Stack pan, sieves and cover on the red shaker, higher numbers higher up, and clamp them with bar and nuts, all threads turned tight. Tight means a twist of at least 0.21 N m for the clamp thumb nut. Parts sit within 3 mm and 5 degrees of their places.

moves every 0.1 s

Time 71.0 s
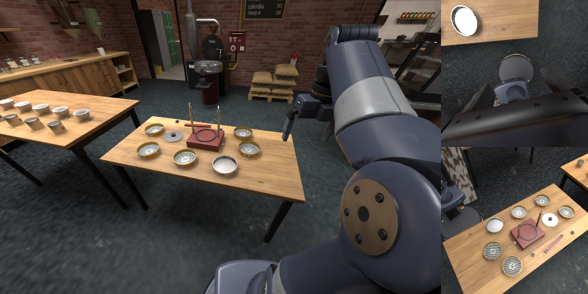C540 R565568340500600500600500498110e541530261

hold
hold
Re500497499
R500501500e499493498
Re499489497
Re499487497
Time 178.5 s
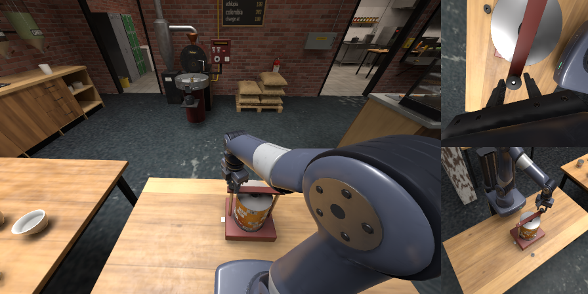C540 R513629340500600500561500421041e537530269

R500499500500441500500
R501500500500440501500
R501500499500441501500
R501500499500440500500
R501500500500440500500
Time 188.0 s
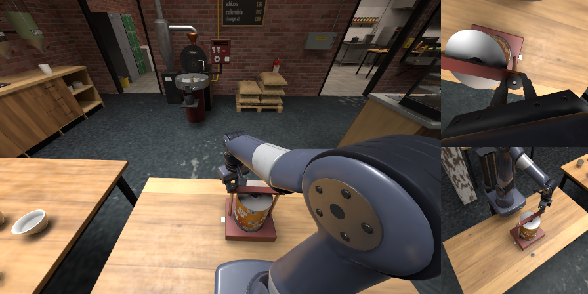C540 R513629340500600500413501451031e537530269

R501500499499496500511
R501500499499475500500
R501500500499453501500
R501500500500443501500
R500499500500441501500
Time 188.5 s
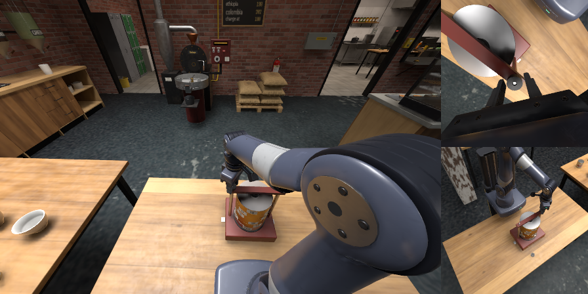C540 R513629340500600500455500411042e537530270

R500499499500441501500
R501500499500441501500
R501500500500440500500
R501499500500442500500
R500499500500440501500
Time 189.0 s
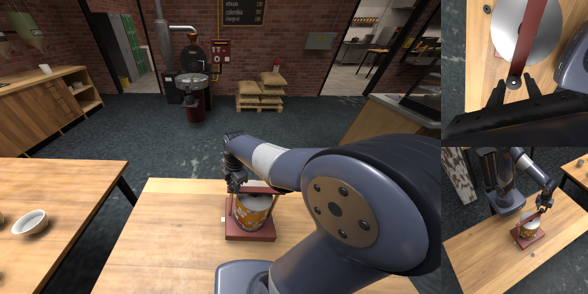C540 R513629340500600499561499420042e537530270

R501500499500440501500
R501500500500442501500
R501500500500440501500
R500500500500441500500
R500500499500441500500
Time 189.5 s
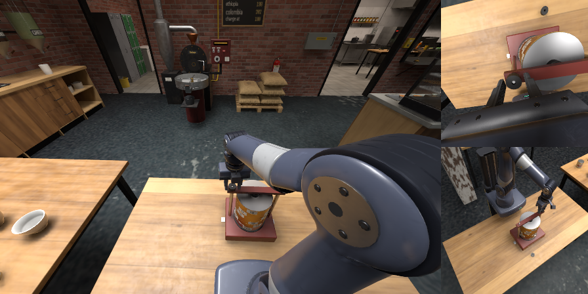C540 R513629340500600500598500520042e537530270

R501499499500440501500
R501499500500440501500
R501500500500441500500
R501500500500442500500
R501499499500441501500
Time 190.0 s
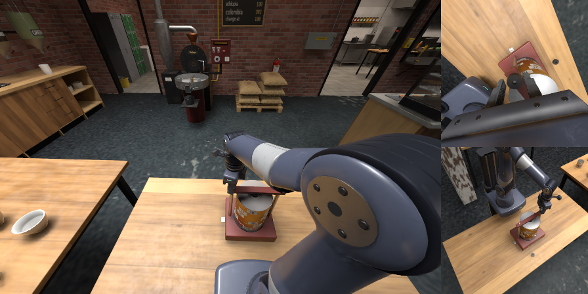C540 R513629340500600499523501597042e537530270

R500499499500441501500
R500500500500441501500
R501500500500440501500
R501500500501440501500
R501500499501449500460
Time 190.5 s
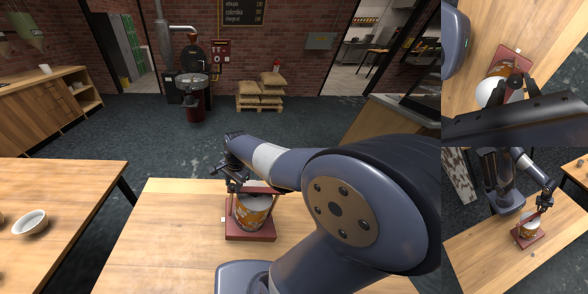C540 R513629340500600499423500563042e537530270

R501500499500490500500
R501499500500535500500
R502499499500557499500
R502499499500560499500
R502499499499560499500
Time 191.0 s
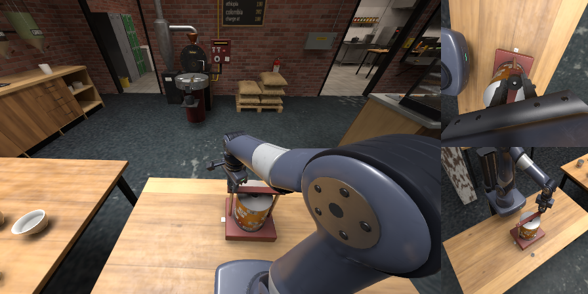C540 R513629340500600500462500592031e537530269

R502499499499561499500
R503499498499562499500
R503499498499561499500
R503499498499561499500
R503499498499562499500
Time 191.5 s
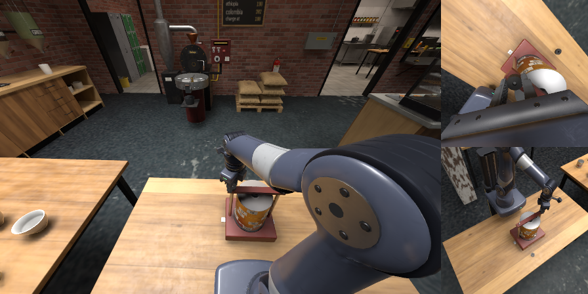C540 R513629340500600500566500575031e537530269

R502499497499562499500
R502499497499561500500
R502499497499561500500
R502499497499561500500
R501499497499560500500
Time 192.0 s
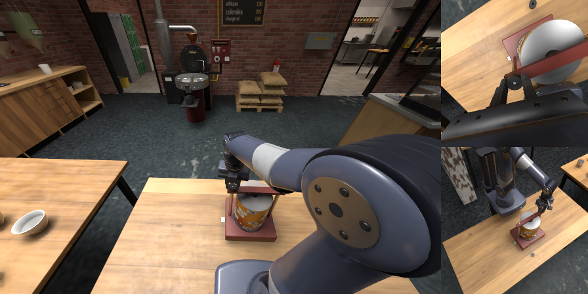C540 R513630340500600501596500472031e537530269

R501499497499562500500
R501499497499560500500
R501499497499560500500
R501499497499562500500
R500499498499560500500
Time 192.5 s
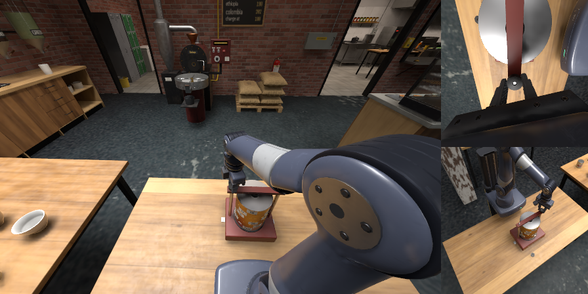C540 R513630340500600501515501401031e537530269

R500499498499560500500
R500499498499560500500
R500499498499562500500
R500499499499557500500
R501499499499536500500
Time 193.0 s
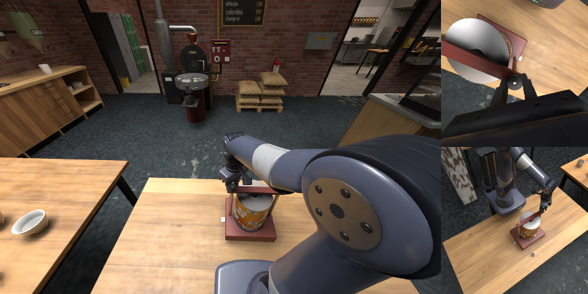C540 R513630340500600500419501442031e537530269

R501499499499513500500
hold
hold
R501499499499475501511
R501499499499450501500
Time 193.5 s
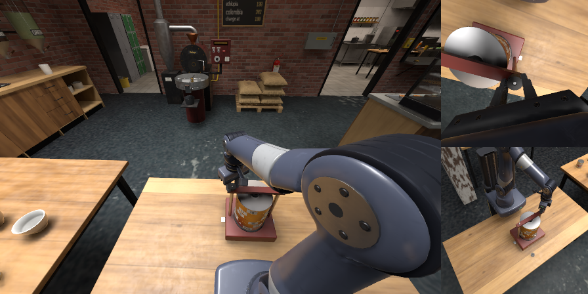C540 R513630340500600500421500438034e537530270

R501499499500442501500
R500500500500441501500
R500500500500440500500
R501500500500441500500
R501500499500440501500
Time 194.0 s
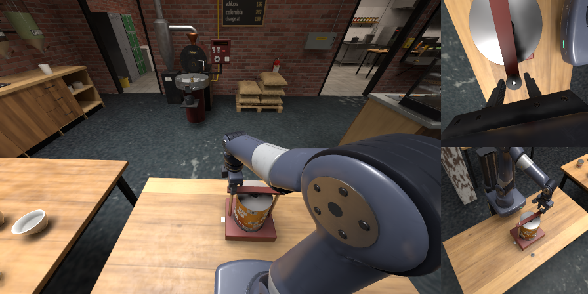C540 R513630340500600500521500402042e537530270

R501499499500442501500
R501499500500441500500
R501500500500440500500
R500500500500440501500
R500500500500441501500
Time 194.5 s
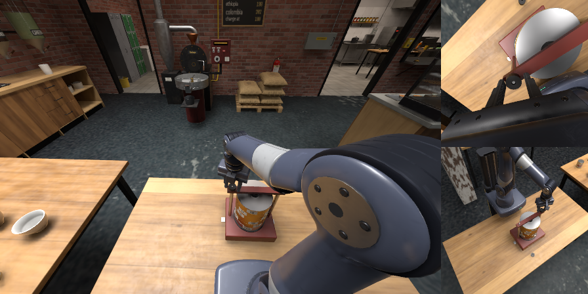C540 R513630340500600500597500475042e537530270

R501499500500440500500
R501499499500440500500
R501500499500440501500
R501500500500441501500
R501500500500440500500
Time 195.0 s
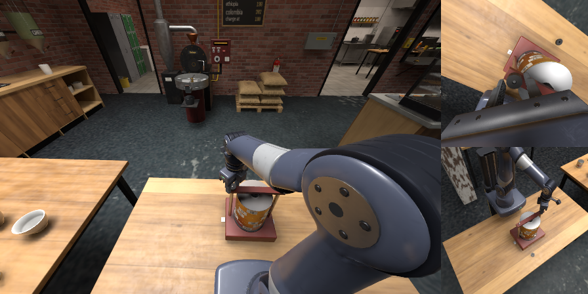C540 R513630340500600500563501578042e537530270

R500500500500441500500
R500500499500441500500
R501499499500441501500
R501499500500441501500
R501499500500440501500
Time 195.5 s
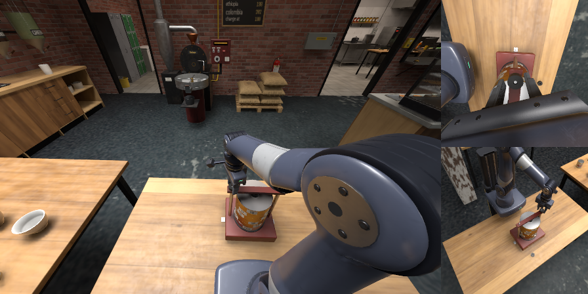C540 R513630340500600499458501591042e537530270

R500500500500440500500
R501500500501448500460
R501500500501488500500
R501499499500531500500
R502499498499551500500
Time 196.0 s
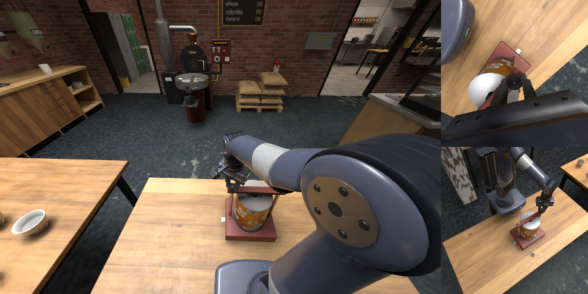C540 R513630340500600500424500564029e537530270

R502499498499556500500
R502499498499556500500
R502499498499556500500
R502499498499555499500
R502499498499556499500
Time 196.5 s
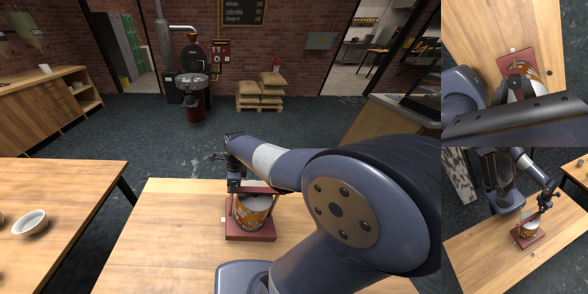C540 R513630340500600500516500599029e537530269

R502499498499557499500
R502499498499557499500
R502499498499555499500
R502499498499555499500
R502499498499555499500
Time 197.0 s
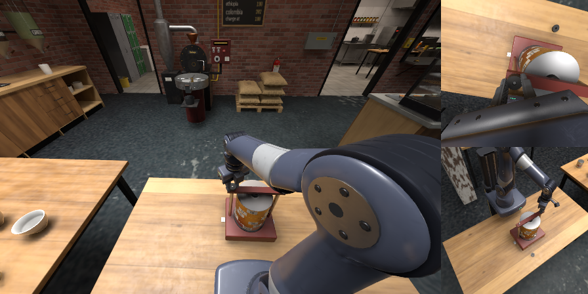C540 R513630340500600501593500536029e537530269

R502500498499556499500
R502500498499556499500
R502500498499555499500
R501500498499555499500
R501500498498555500500
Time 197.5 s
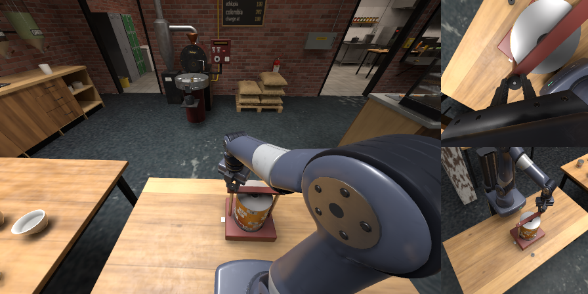C540 R513630340500600501578501438029e537530269

R501500498498555500500
R501500498499556500500
R501500498499555499500
R501499498499555500500
R501499498499556500500
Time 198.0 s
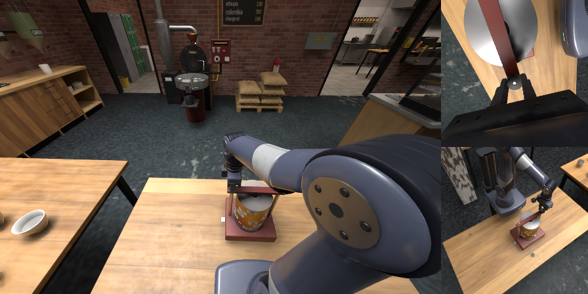C540 R513630340500600501487501401029e537530269

R501499498499552500500
R501499498499534500500
R501499498499515500500
hold
hold
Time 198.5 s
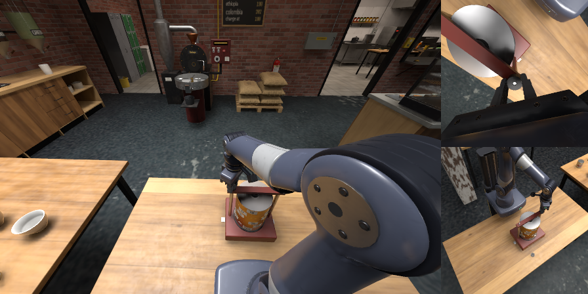C540 R513630340500600500443500418029e537530270

R501499499499503500525
hold
hold
hold
hold
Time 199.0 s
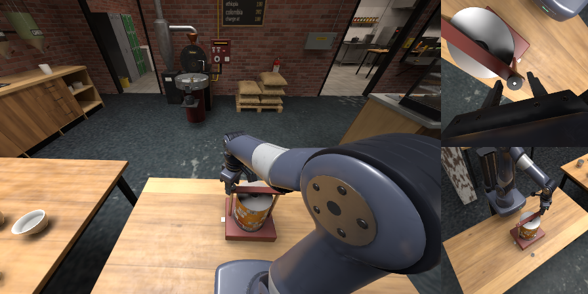C540 R513630340500600499441500419054e537530270

hold
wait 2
R500489499
R501478500501499500500
R503471502501497500500
R505469504500493501500
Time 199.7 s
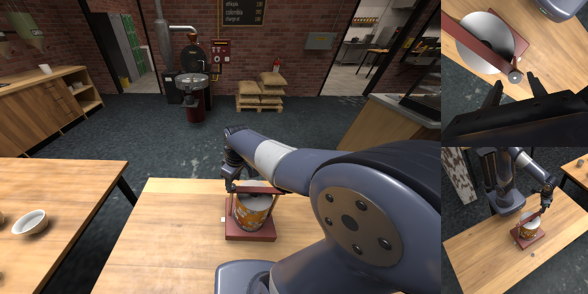C540 R514622340500600500443500418054e538530266

R509470508499488501500
R513475511500483500500
R517486516500477500500
R521498521500472500500
R525510525500467500500
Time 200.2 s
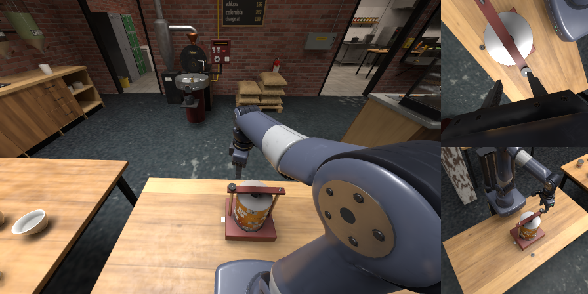C540 R521612348500600500476499403054e538530268

R528517527500464500500
R529521528500463500500
R529524528501462500500
R530527528501462500500
R530528528500463500500
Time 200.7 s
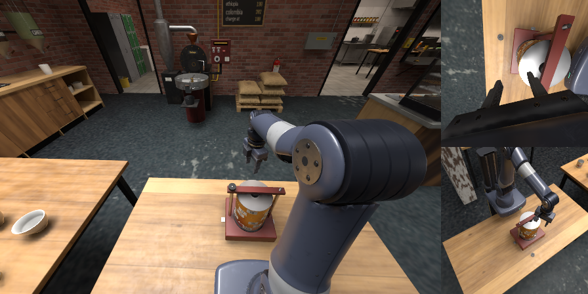C540 R537624363500600499544499410054e539534285

R528529527500463500500
R527530527501463500500
R527532526501462500500
R526531524501463500500
R523533521501463500500
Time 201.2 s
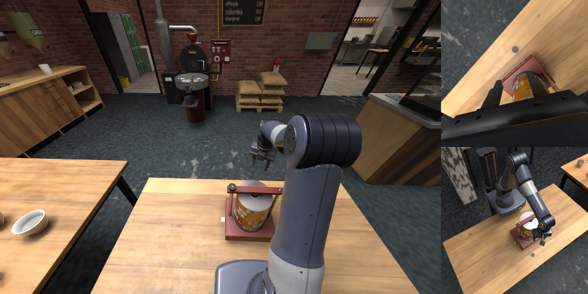C540 R551641378500600499592500460054e544542304

R522536519501463500500
R518538516500463500500
R514539512500463500500
R507545503501463500500
R501549496501465501500
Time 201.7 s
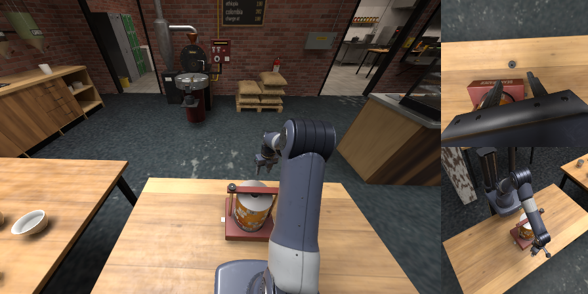C540 R560663385500600499596500529054e549554319

R495551491501468500500
R493549489501473500500
R494541490500481500500
R497532493500489500500
R498521496500494500500
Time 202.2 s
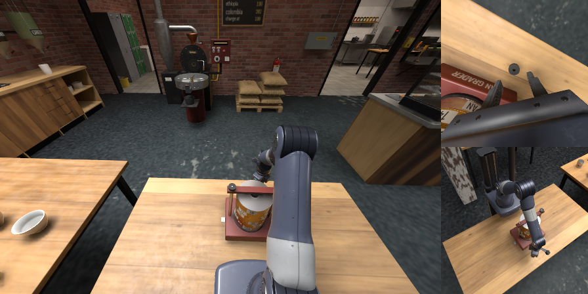C540 R557688381500600499574501567054e550564329

R499512498
R500506499501499500500
hold
hold
hold
hold
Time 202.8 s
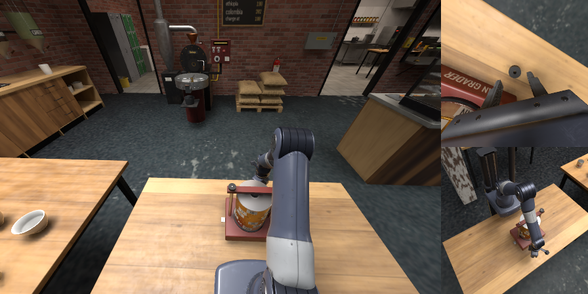C540 R557692381500600500572500569054e550566330

R500506500
R500513501
R500519501
R500521500
R500517500
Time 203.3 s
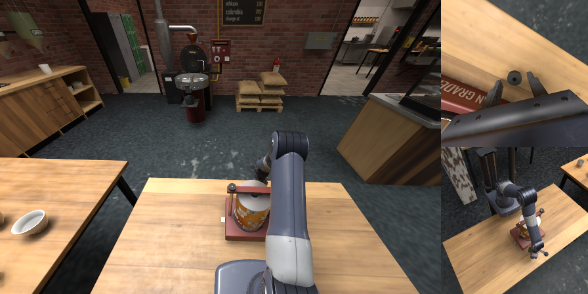C540 R557700382500600500572500569054e550571334

R501510500
hold
R500500499
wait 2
R500499499500500500460
R500499499500500500460
R501499500500500500460
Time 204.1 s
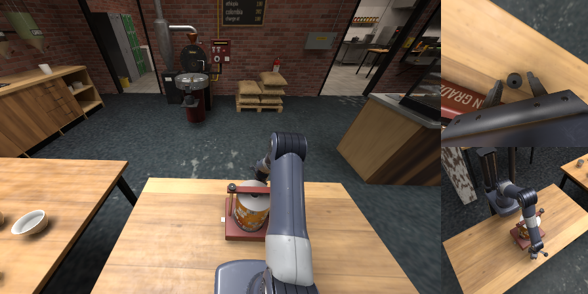C540 R557702382500600500572500569054e550573335

hold
R500499499
R500499498501500500460
R500499499501500500460
hold
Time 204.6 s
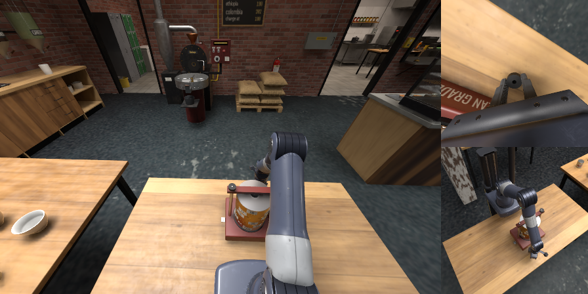C540 R557702382500600500572500569030e550573335

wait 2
R500498499
R500489499
R501479499
R501471499500498500500
R502466500499495500500
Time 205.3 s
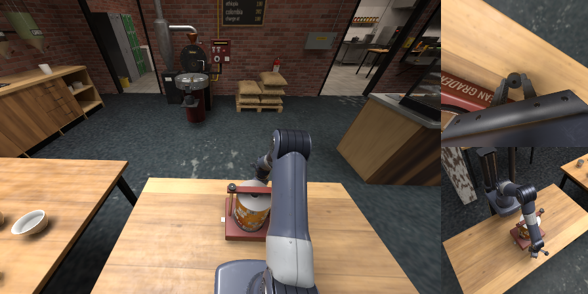C540 R557694382500600500572500570030e550568332

R504456501499491500500
R506446502500487501500
R507440500500483501500
R507438497500481500500
R505438490500477500500
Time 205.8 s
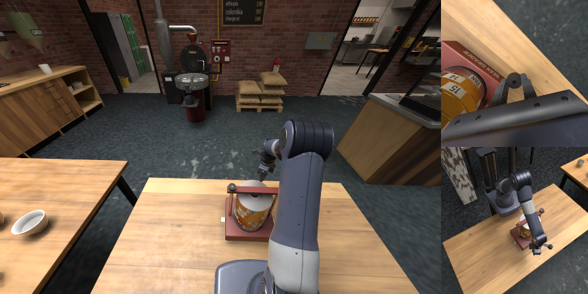C540 R560665382500600500551500586030e550552318

R504441483500474500500
R503443476500471500500
R501445470500468500500
R500448465499467500500
R499450462499466500500
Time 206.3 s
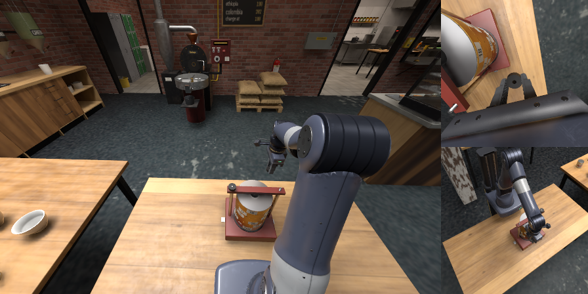C540 R561634368500600500497500600030e547537294

R499453460500464500500
R499458459500463500500
R498466459499464500500
R498474459499465500500
R498490463499469501500
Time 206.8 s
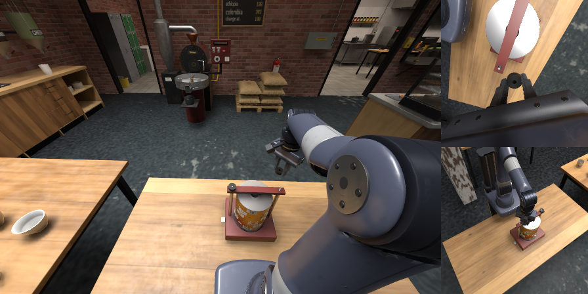C540 R560613346500600500434500575030e542530267

R498506468500475501500
R499517476500481500500
R499520483500487500500
R500518491500493500500
R500512496500497500500
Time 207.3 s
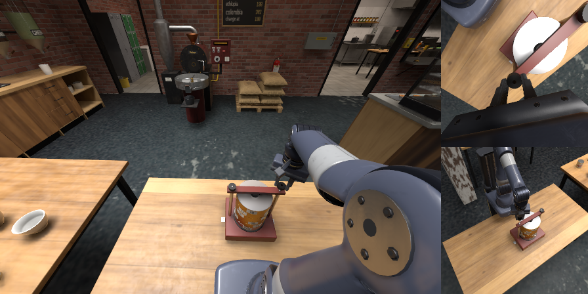C540 R560621335500600500414499551030e541530259

R500506499
hold
hold
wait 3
R500500501
hold
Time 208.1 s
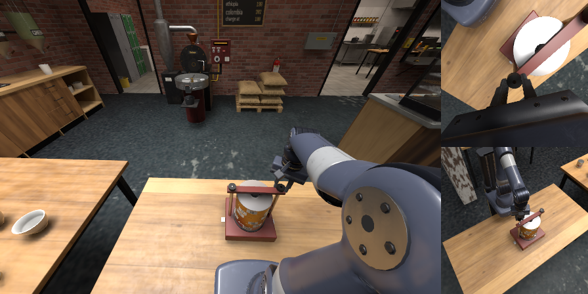C540 R559622335500600500414500550030e541530260

hold
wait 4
R504501504
R507502508
R507504508
R505505506
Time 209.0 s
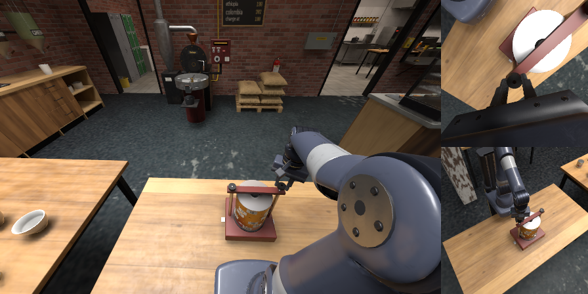C540 R561623337499600500414500550030e542530263

R503505503
R501505501
R500505500
R500505500
hold
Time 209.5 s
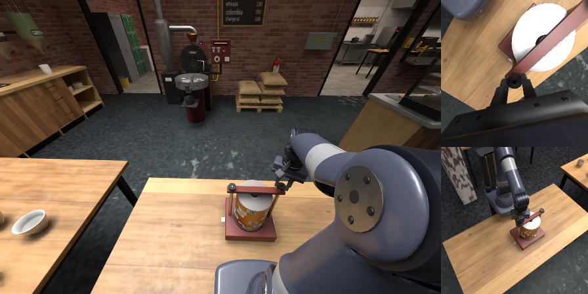C540 R562626339500600500414500550029e542530266

R500502499
hold
hold
R500502499
R500505499
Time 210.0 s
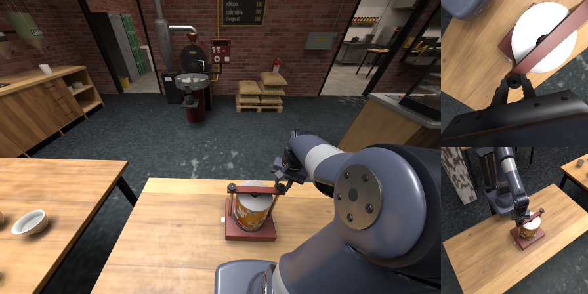C540 R562627338500600500414500550029e542530266

R500505499
R500504499499504499500
R500503499500525500500
R500503499500547500500
R500503499499557500500
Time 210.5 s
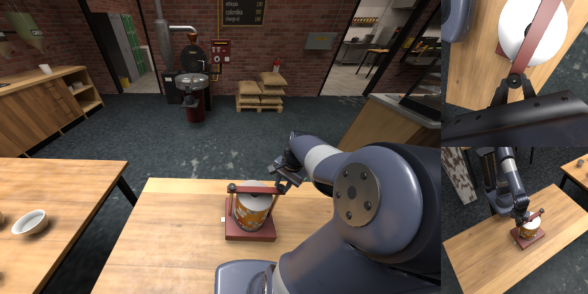C540 R562628339500600500446500584029e543530266

R500503499499560500500
R500503499499560500500
R500503499499561500500
R500503499499561500500
R500503499499559500500
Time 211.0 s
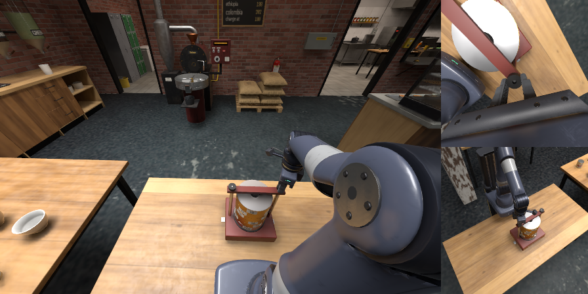C540 R562628339500600500553500585029e543530266

R500503499499561500500
R500503499499560500500
R500503499499560500500
R500503499499560500500
R500503499499559500500
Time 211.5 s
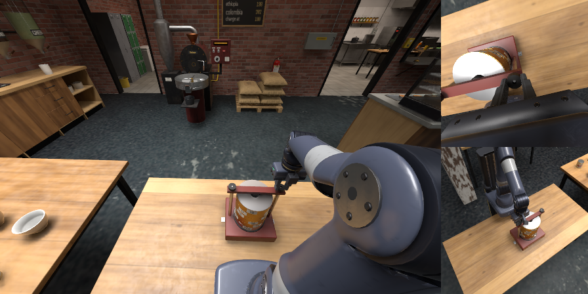C540 R562628338500600500599500489029e543530266

R500503499499561500500
R500503499499560500500
R500503499500559500500
R500503499500560500500
R500502499499559500500
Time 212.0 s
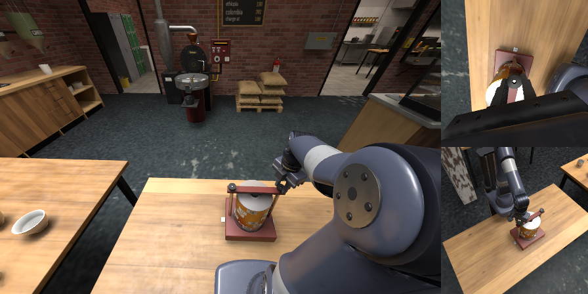C540 R562628338501600500533500406029e543530266

R500502499499560500500
R500502499500560500500
R500502499500559500500
R500502499500560500500
R500502499500560500500
